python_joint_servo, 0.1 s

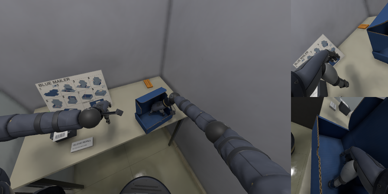R joints 51 13 -60 44 89 -61 -79, 592 -52 15, 3 3 -100, 0 100 3, 66, tips 19 -11 122, 16 96 126, 6 44 74, -10 40 66, -21 39 60. L joints 65 62 -89 135 19 -84 93, 459 233 201, 17 4 -99, -96 -23 -17, 85, tips 15 3 125, 21 -97 125, 4 -97 125, -13 -98 121, -27 -97 106. Torso joints 772. Base. Camera 127 4 704, 69 4 -73, 5 -100 0
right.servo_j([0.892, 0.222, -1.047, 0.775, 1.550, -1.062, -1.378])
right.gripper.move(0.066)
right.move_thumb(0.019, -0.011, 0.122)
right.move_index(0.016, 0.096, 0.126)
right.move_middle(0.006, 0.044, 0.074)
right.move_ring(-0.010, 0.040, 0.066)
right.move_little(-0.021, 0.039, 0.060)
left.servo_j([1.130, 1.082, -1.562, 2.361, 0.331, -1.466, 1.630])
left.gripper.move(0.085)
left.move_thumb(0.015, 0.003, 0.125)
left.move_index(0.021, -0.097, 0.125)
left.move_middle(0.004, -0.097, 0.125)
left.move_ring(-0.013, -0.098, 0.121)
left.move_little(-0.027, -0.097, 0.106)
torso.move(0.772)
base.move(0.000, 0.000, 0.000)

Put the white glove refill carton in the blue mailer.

right.servo_j([0.893, 0.167, -1.048, 0.720, 1.520, -0.998, -1.321])
right.gripper.move(0.051)
right.move_thumb(0.019, -0.008, 0.123)
right.move_index(0.015, 0.095, 0.126)
right.move_middle(0.006, 0.043, 0.075)
right.move_little(-0.021, 0.039, 0.059)
left.servo_j([1.094, 1.220, -1.556, 2.322, 0.372, -1.298, 1.576])
left.move_little(-0.028, -0.098, 0.105)
